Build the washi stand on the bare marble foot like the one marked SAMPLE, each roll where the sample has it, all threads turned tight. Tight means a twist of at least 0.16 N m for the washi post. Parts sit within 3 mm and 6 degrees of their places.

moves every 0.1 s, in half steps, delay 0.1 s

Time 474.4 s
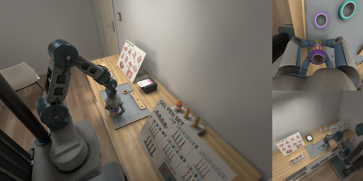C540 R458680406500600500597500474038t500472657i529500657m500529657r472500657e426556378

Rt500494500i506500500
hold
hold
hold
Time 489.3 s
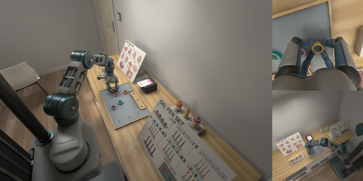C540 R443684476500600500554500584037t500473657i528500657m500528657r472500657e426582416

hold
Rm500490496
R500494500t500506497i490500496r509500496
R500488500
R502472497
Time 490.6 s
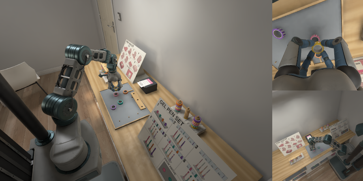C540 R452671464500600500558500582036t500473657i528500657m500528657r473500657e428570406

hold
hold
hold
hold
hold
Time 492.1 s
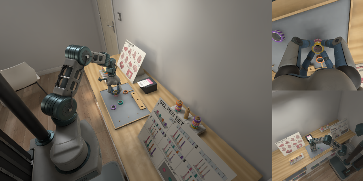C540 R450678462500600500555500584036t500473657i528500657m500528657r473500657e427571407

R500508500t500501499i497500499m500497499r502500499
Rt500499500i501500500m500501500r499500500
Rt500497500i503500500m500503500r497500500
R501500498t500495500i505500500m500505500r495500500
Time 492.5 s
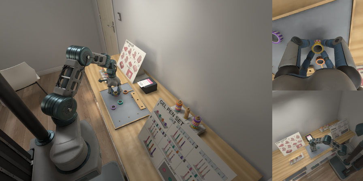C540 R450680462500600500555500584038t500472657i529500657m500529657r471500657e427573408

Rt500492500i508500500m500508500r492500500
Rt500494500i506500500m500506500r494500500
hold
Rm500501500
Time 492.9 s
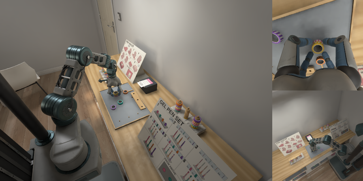C540 R450680462500600500555500584052t500465657i535500657m500535657r465500657e427573408

hold
R500502500
R500508500
R500514500
R500516500
R500516500t500505500i495500500m500494500r505500500
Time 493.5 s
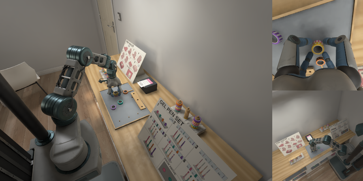C540 R450682462500600500555500584054t500464657i537500657m500536657r464500657e428573408

Rt500501501i499500500m500498500r501500500
Rt500503499i494500498m500493498r506500498
Rt500504500i496500500m500495500r504500500
hold
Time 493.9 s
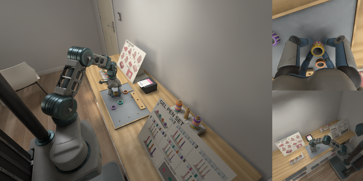C540 R450684462500600500555500584048t500466657i534500657m500533657r467500657e428574409

Ri498500501m500497501r502500501
Rt500504501i497500501m500496501r503500501
Rt500504500i496500500m500497500r504500500
Rt500501500i499500500m500499500r501500500
Rt500503498i495500498m500494497r504500498
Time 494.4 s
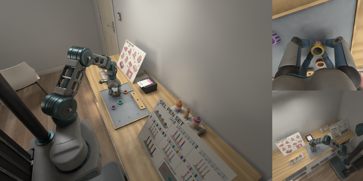C540 R450684462500600500555500584037t500472658i529500658m500528658r472500658e428574409

R500498500t500506497i491500496m500489495r509500496
R500490500i490500496m500488495
R502472497500498500500
R504452493500496500500m500490496
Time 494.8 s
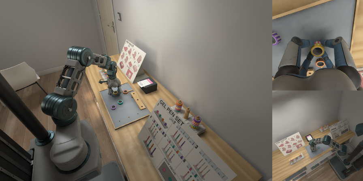C540 R450682462500600500555500584035t500472657i528500657m500527657r473500657e428574409

R514444480500492500500
R525452464500482500500e500466463
R538468446500474500500e507470460
R547484430499466502500e515472458
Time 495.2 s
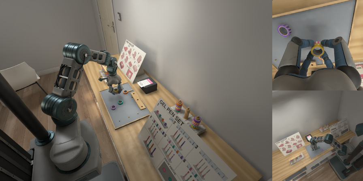C540 R454672456500600500546500589035t500472657i528500657m500527657r473500657e427568403

R549496427499464502500
R544500435500468500500
R530500452498478499500
R518500473498488499500
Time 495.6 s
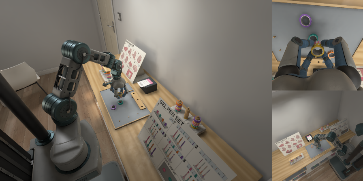C540 R463671443500600501525499597035t500472657i528500657m500527657r473500657e431562395

R507500488498494499500
hold
hold
R500500500
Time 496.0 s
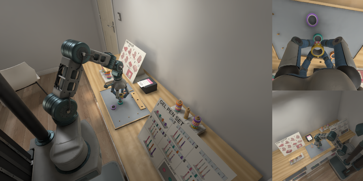C540 R464671440500600500521500598035t500472657i528500657m500527657r473500657e432561394

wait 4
R495504497
R491508492
R485514489
R485520489
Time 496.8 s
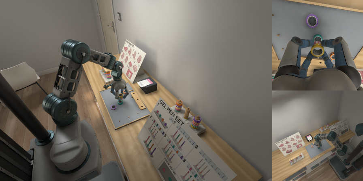C540 R463672439500600500521500598035t500472657i528500657m500527657r473500657e431561394

R490528494
R495534497
R498528499
R501518498t500504498i494500498m500492497r506500498
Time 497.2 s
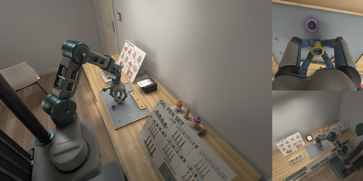C540 R461676438500600500521500598035t500472657i528500657m500527657r473500657e431563395

R502508501t500501499i498500499m500497499r502500499
Rt500499500i501500500m500501500r499500500
R500500500t500497500i503500500m500503500r497500500
Rt500495500i505500500m500505500r495500500
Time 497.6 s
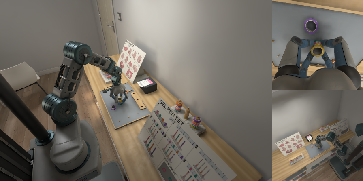C540 R461680438500600500521500598037t500471657i528500657m500527657r472500657e432564396

Rt500493500i508500500m500509500r492500500
Ri506500500m500507500
hold
hold
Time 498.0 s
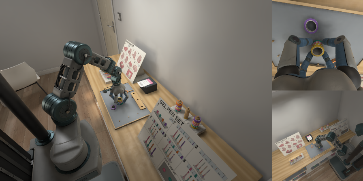C540 R461680438500600500521500598051t500464657i535500657m500535657r465500657e432564396

hold
R500502500
R500508500
R500514500
R500516500
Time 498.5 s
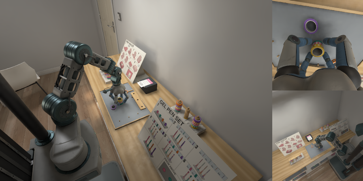C540 R461681438500600500521500598054t500463657i537500657m500536657r463500657e433564396

R500516500t500505500i495500500m500494500r505500500
Rt500511500i489500500m500489500r511500500
Rt500508500i492500500m500493500r508500500
Rt500502500i495500499m500495499r504500499
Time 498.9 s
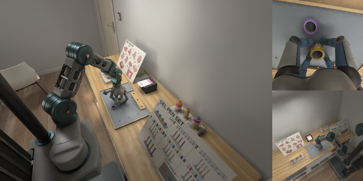C540 R461684438500600500521500598040t500470657i530500657m500530658r470500657e433566398

R501500498t500504498i491500497m500490496r508500497
Rt500506497i490500496m500489495r510500496
Rt500506498m500490496
hold
hold
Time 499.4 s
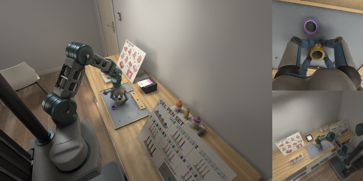C540 R461684438500600500521500598036t500472656i527500656m500527657r472500656e434565398

R500492500
R499482502
R501464503
R504450509
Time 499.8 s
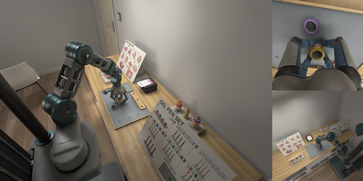C540 R461683438500600500521500598036t500472656i527500656m500527657r472500656e433565397

R510448527500498500500
R516456548500494500500
R522476570499492502500
R528490585499492502500
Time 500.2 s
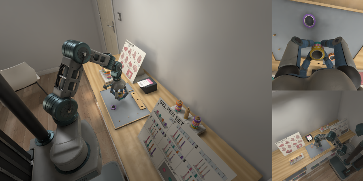C540 R462673442500600500520500598036t500472656i527500656m500527657r472500656e432562396

R531500591500492500500
R531500591503492499500
R527500578503492499500e525552544
R521500560502494501500
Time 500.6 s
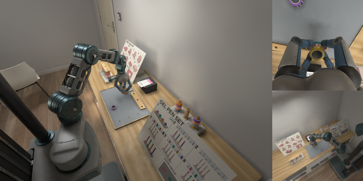C540 R469671462500600499513501599036t500472656i527500656m500527657r472500656e439571407

R512500539
R509500521
hold
hold
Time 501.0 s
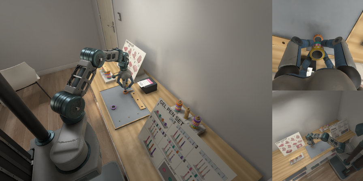C540 R472671471499600499511501599036t500472656i527500656m500527657r472500656e442578412

hold
hold
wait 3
R495502497
R490506494
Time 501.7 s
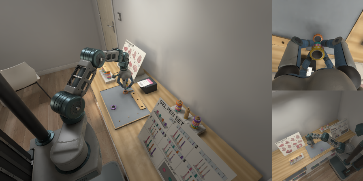C540 R472671471500600500511500599036t500472656i527500656m500527657r472500656e442578412

R487514490
R486520488
R492528491
R495532497
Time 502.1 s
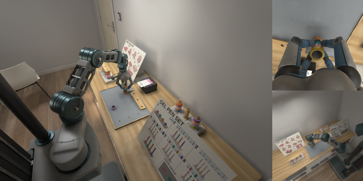C540 R470673470500600500511500599036t500472656i527500656m500527657r472500656e441577411

R500528500
R500520500t500503499i493500498m500493498r507500498
R500508500501498498500t500501499i498500499m500498499r502500499
Rt500499500i501500500m500501500r499500500
